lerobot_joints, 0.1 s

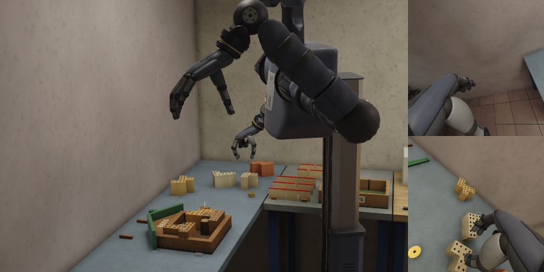R joints -51 12 62 112 67 -57 -31, 133 -568 152, 0 0 -100, 94 -35 0, 45, tips 15 16 124, 23 76 126, 6 77 126, -10 40 66, -21 39 60. L joints -48 79 95 113 93 -99 12, 354 495 568, 0 0 -100, -100 0 0, 96, tips 15 12 123, 21 -106 124, 4 -106 125, -13 -107 122, -28 -104 102. Torso joints 920. Base. Camera 410 1638 797, -5 -97 -24, -100 6 -4
{"right_j1.pos": -51.5, "right_j2.pos": 12.2, "right_j3.pos": 61.7, "right_j4.pos": 111.7, "right_j5.pos": 67.1, "right_j6.pos": -56.7, "right_j7.pos": -31.5, "right_grip.pos": 47, "right_thumb_x.pos": 14.8, "right_thumb_y.pos": 16.4, "right_thumb_z.pos": 124.4, "right_index_x.pos": 23.3, "right_index_y.pos": 76.5, "right_index_z.pos": 125.8, "right_middle_x.pos": 6.1, "right_middle_y.pos": 77.0, "right_middle_z.pos": 125.7, "right_ring_x.pos": -9.8, "right_ring_y.pos": 40.4, "right_ring_z.pos": 66.3, "right_little_x.pos": -21.0, "right_little_y.pos": 38.8, "right_little_z.pos": 59.9, "left_j1.pos": -48.4, "left_j2.pos": 78.8, "left_j3.pos": 94.7, "left_j4.pos": 112.7, "left_j5.pos": 92.8, "left_j6.pos": -98.8, "left_j7.pos": 11.7, "left_grip.pos": 100, "left_thumb_x.pos": 15.0, "left_thumb_y.pos": 12.0, "left_thumb_z.pos": 123.1, "left_index_x.pos": 21.1, "left_index_y.pos": -105.7, "left_index_z.pos": 124.2, "left_middle_x.pos": 4.0, "left_middle_y.pos": -106.2, "left_middle_z.pos": 125.3, "left_ring_x.pos": -12.6, "left_ring_y.pos": -106.9, "left_ring_z.pos": 121.5, "left_little_x.pos": -28.2, "left_little_y.pos": -104.4, "left_little_z.pos": 102.2, "t1.pos": 919.5, "forward.pos": 0.0, "left.pos": 0.0, "turn_left.pos": 0.0}

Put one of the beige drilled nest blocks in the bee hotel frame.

{"right_j1.pos": -50.3, "right_j2.pos": 11.9, "right_j3.pos": 60.1, "right_j4.pos": 109.6, "right_j5.pos": 66.4, "right_j6.pos": -55.2, "right_j7.pos": -33.0, "right_grip.pos": 47, "right_thumb_x.pos": 14.9, "right_thumb_y.pos": 16.5, "right_thumb_z.pos": 124.4, "right_index_x.pos": 23.3, "right_index_y.pos": 75.7, "right_index_z.pos": 125.8, "right_middle_x.pos": 6.0, "right_middle_y.pos": 77.1, "right_middle_z.pos": 125.7, "right_ring_x.pos": -9.8, "right_ring_y.pos": 40.6, "right_ring_z.pos": 65.8, "right_little_x.pos": -21.1, "right_little_y.pos": 38.9, "right_little_z.pos": 59.5, "left_j1.pos": -48.4, "left_j2.pos": 78.9, "left_j3.pos": 94.7, "left_j4.pos": 112.8, "left_j5.pos": 92.8, "left_j6.pos": -98.8, "left_j7.pos": 11.8, "left_grip.pos": 100, "left_thumb_x.pos": 15.0, "left_thumb_y.pos": 12.0, "left_thumb_z.pos": 123.1, "left_index_x.pos": 21.1, "left_index_y.pos": -105.7, "left_index_z.pos": 124.2, "left_middle_x.pos": 4.0, "left_middle_y.pos": -106.2, "left_middle_z.pos": 125.3, "left_ring_x.pos": -12.6, "left_ring_y.pos": -106.9, "left_ring_z.pos": 121.5, "left_little_x.pos": -28.2, "left_little_y.pos": -104.4, "left_little_z.pos": 102.2, "t1.pos": 919.5, "forward.pos": 0.0, "left.pos": 0.0, "turn_left.pos": 0.0}
